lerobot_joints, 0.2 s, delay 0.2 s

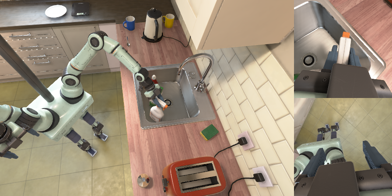R joints 5 -22 16 99 -15 100 6, 195 -241 1215, 0 0 -100, 0 -100 0, 94. L joints 39 21 29 96 -17 15 -21, 542 334 998, 70 -10 -70, -14 -99 0, 28. Torso joints 325. Camera 687 -135 1899, -23 44 -87, 86 52 4
{"right_j1.pos": 4.7, "right_j2.pos": -22.0, "right_j3.pos": 16.1, "right_j4.pos": 98.9, "right_j5.pos": -14.9, "right_j6.pos": 99.9, "right_j7.pos": 6.4, "right_grip.pos": 100, "left_j1.pos": 39.3, "left_j2.pos": 21.0, "left_j3.pos": 29.3, "left_j4.pos": 95.6, "left_j5.pos": -16.5, "left_j6.pos": 15.4, "left_j7.pos": -20.7, "left_grip.pos": 30, "t1.pos": 324.7}

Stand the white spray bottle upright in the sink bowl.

{"right_j1.pos": 4.7, "right_j2.pos": -22.1, "right_j3.pos": 16.0, "right_j4.pos": 99.0, "right_j5.pos": -14.9, "right_j6.pos": 99.8, "right_j7.pos": 6.3, "right_grip.pos": 100, "left_j1.pos": 39.4, "left_j2.pos": 21.7, "left_j3.pos": 28.8, "left_j4.pos": 96.3, "left_j5.pos": -16.8, "left_j6.pos": 14.3, "left_j7.pos": -20.8, "left_grip.pos": 28, "t1.pos": 324.9}
